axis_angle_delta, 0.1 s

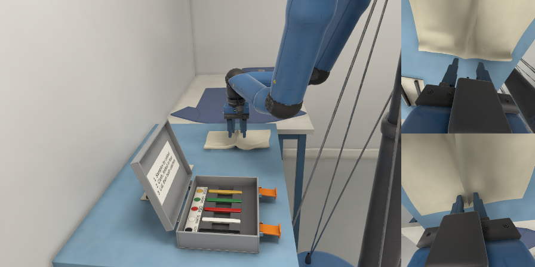R 513 -166 20, 0 0 -100, 87 49 0, 26. L 433 -30 70, 0 0 -100, -89 -46 0, 45. Base. Camera -148 932 579, 57 -72 -41, -80 -60 -7

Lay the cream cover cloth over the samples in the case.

right position: 0.0 -0.1 0.2; rotation: 0.33 0.94 -0.07 0.1; gripper: 4.5
left position: 0.0 0.0 0.0
base: 0.0 0.0 0.0
